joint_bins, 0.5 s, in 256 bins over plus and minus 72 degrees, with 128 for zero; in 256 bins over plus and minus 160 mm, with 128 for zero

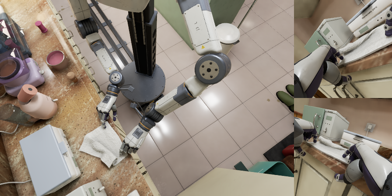R joints 12 -1 -55 71 -74 -49 113, 547 82 -1, 65 24 -72, 76 -24 60, 38, tips 15 11 124, 15 83 125, 6 44 74, -10 40 66, -22 39 59. L joints 59 41 -116 77 -58 -42 147, 631 211 0, 57 -18 -80, -76 24 -60, 37, tips 15 -11 124, 15 -83 125, 6 -44 74, -10 -40 66, -22 -39 59. Torso joints 841. Base. Camera 633 346 817, -31 -15 -94, -36 93 -3

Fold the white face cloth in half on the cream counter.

130 128 124 125 128 125 132 100 128 128 128 128 128 128 128 128 128 128 128 128 128 128 128 128 127 124 126 126 126 132 99 128 128 128 128 128 128 128 128 128 128 128 128 128 128 128 128 128 128 128
